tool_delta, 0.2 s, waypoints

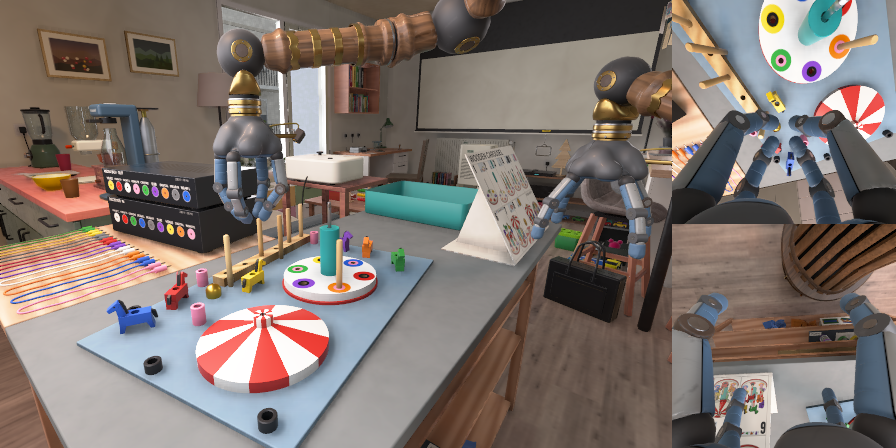R 517 215 682, 0 100 0, -100 0 -3, 195, tips 0 -110 179, 109 0 179, 0 109 179, -109 0 179. L -165 170 670, 0 100 -2, 98 0 -21, 28, tips 0 23 179, 24 0 178, 0 -24 179, -24 0 179. Base. Camera 346, 0 28 96, 100 0 0

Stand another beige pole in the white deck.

R500500500500500500500 L500458513500502500501t500500500i500500500m500500500r500500500 B500500500
